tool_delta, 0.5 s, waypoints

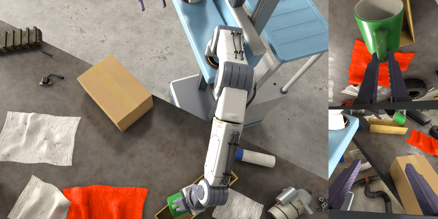R -46 703 726, 26 45 -85, -92 -16 -36, 80. L 45 869 -14, -32 94 -14, 39 -1 -92, 14. Camera 1066, 0 93 37, 100 0 0

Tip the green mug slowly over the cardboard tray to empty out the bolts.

R500500500 L521518490506472483486
